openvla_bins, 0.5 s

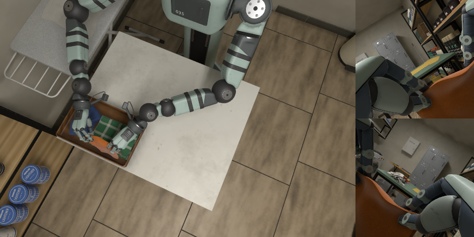R -338 77 944, 21 82 54, -21 58 -79, 2, tips 13 29 106, 19 42 106, 5 44 106, -9 37 46. L -254 111 929, -59 52 61, 35 -52 78, 1, tips 12 -28 106, 20 -42 106, 1 -42 106, -9 -36 47. Base. Camera 1065, -1 -27 -96

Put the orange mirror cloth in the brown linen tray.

131 124 142 146 132 127 0 128 128 128 128 128 128 128 128 128 128 128 128 131 125 142 144 135 126 0 128 128 128 128 128 128 128 128 128 128 128 128 128 128 128
